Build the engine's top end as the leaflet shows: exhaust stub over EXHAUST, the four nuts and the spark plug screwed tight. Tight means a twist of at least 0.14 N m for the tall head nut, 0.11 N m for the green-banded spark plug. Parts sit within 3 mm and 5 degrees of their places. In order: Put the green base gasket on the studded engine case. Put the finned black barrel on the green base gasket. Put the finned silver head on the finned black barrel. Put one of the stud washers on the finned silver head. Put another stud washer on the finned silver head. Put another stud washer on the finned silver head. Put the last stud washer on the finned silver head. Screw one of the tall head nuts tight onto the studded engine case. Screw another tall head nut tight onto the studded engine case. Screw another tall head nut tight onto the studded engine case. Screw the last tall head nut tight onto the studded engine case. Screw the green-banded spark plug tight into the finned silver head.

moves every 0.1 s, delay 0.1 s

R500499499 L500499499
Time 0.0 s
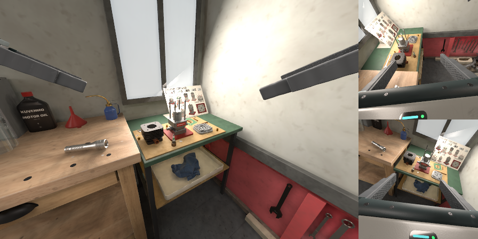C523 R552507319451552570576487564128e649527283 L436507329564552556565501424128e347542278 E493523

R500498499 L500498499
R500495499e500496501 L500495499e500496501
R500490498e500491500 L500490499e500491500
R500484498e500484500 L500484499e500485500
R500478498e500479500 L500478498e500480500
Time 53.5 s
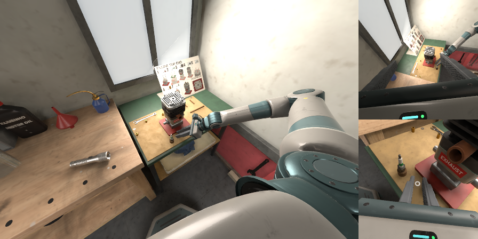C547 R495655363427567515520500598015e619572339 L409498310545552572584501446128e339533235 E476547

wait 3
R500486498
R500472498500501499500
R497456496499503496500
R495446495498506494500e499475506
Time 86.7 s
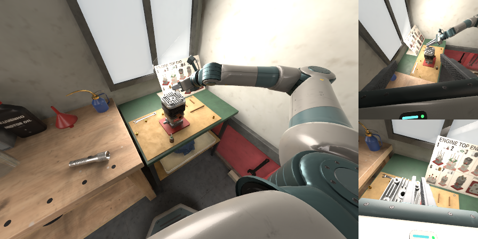C547 R491592401443558559572500570014e613554346 L409497310545552572584501446128e339532235 E476547

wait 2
R501500499500501500500
hold
R501501499
R500502499
R500503499
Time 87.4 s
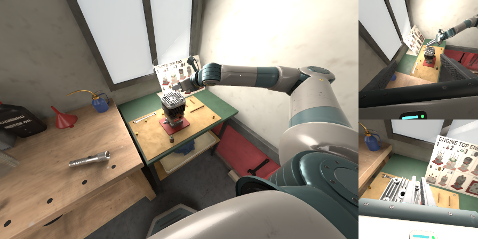C547 R491593401443558559572500569014e613554346 L409497310545552572584501446128e339532235 E476547

R500503499
R501503499
R501504499
R501505499
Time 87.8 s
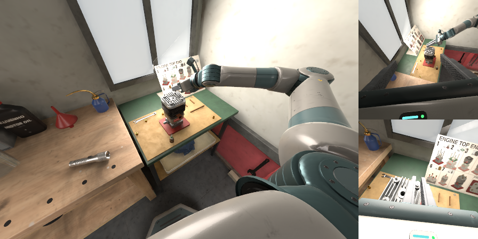C547 R491594401444558559572500569014e613555346 L409497310545552572584501446128e339532235 E476547

R500505499
R500505499
R500504499
hold
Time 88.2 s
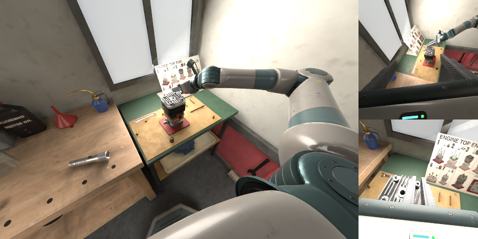C547 R491596401444558559572500569014e613556346 L409497310545552572584501446128e339532235 E476547

hold
hold
hold
R501499499501500500509
hold
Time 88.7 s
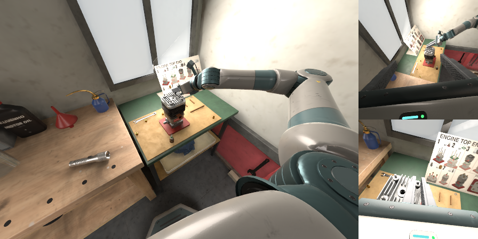C547 R491596401444558559572500569014e613556346 L409497310545552572584501446128e339532235 E476547

hold
hold
R503492498
R508480496
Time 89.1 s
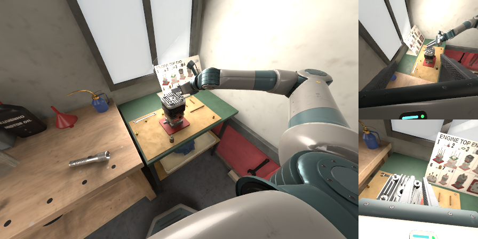C547 R492596401444557559572500569023e613556345 L409497310545552572584501446128e339532235 E476547

R521474499500499500500e517484488
R539477506e531484476
R551492517
R555509529500498500500
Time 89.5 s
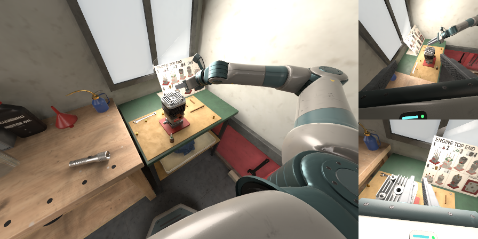C547 R499590402443557559572500569023e619553342 L409497310545552572584501446128e340532235 E476547

R549525538
R540536545500498500500
R531542547
R525546548500498500500
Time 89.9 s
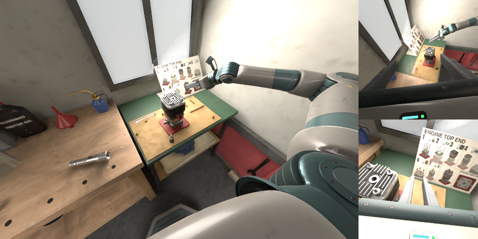C547 R515600416442558557570500571023e627555334 L409497310545552572584501446128e339532235 E476547

R521548548e487510512
R518549548501499500500e481511517
R516550548501499500500e477510520
R515551548501499500500
